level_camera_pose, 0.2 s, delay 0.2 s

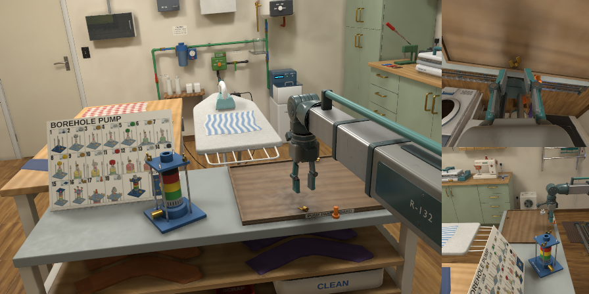R 196 492 970, 0 100 0, 96 0 27, 34. Camera 581, -3 35 94, 100 8 0
R549623492500600500596500527034

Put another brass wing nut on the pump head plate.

R549626492500600500596500528043
